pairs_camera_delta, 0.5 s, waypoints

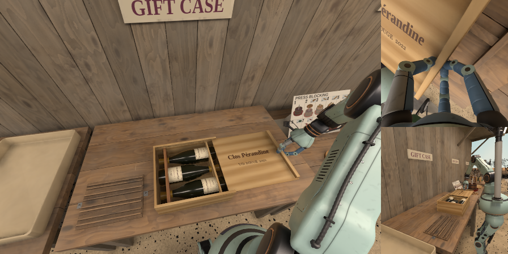R 464 123 744, -39 66 64, 90 13 41, 8, tips 0 -25 146, 5 2 145, -5 2 145. Base. Camera 1563, 0 -66 -75

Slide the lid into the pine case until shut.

position x=-178 y=+23 z=-20 rotation rx=+0.4 ry=+0.8 rz=-0.6 grip=+12 thumb thumb_x=+0 thumb_y=+26 thumb_z=-13 index index_x=-28 index_y=-16 index_z=-24 middle middle_x=+27 middle_y=-15 middle_z=-24 | base forward=+0 left=+0 turn_left=+0.0
